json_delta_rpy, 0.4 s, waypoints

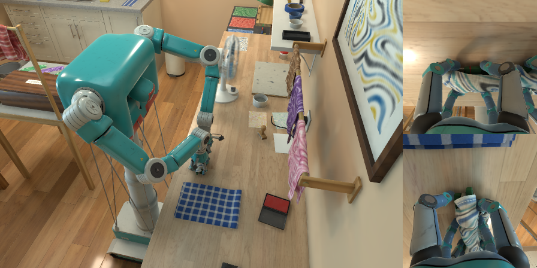R 363 -25 924, -4 1 -100, -71 70 4, 48, tips 0 -41 123, 16 0 123, 0 20 123, -35 0 124. L 358 95 924, -5 0 -100, 72 -69 -4, 49, tips 0 32 123, 31 0 123, 0 -31 123, -29 0 123. Base. Camera 582 -909 2011, -16 71 -69, 98 22 -1

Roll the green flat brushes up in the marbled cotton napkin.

{"right": {"position": {"x": -0.6, "y": -2.3, "z": -2.3}, "rotation": {"roll": -0.5, "pitch": 0.4, "yaw": 0.0}, "grip": 0.26, "thumb": {"thumb_x": 0.0, "thumb_y": 3.0, "thumb_z": -0.5}, "index": {"index_x": -6.8, "index_y": 0.0, "index_z": -3.3}, "middle": {"middle_x": 0.0, "middle_y": -6.8, "middle_z": -3.1}, "ring": {"ring_x": 14.0, "ring_y": 0.0, "ring_z": -3.0}}, "left": {"position": {"x": 0.3, "y": 0.3, "z": -0.2}, "grip": 0.28, "thumb": {"thumb_x": 0.0, "thumb_y": -4.8, "thumb_z": -1.3}, "index": {"index_x": -7.1, "index_y": 0.0, "index_z": -2.2}, "middle": {"middle_x": 0.0, "middle_y": 7.2, "middle_z": -2.2}, "ring": {"ring_x": 6.0, "ring_y": 0.0, "ring_z": -2.1}}, "base": {"forward": 0.2, "left": 0.0, "turn_left": 0.0}}
